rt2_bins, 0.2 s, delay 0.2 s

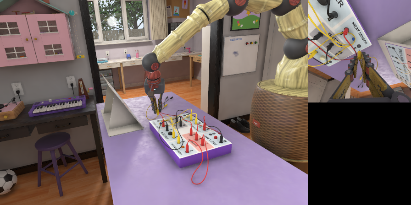R 708 -80 120, -9 -38 -92, 96 -27 2, 10. Base. Camera 799 846 490, -8 -94 -34, -99 10 -6

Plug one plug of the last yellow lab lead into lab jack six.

0 128 128 127 128 128 128 244 128 128 128
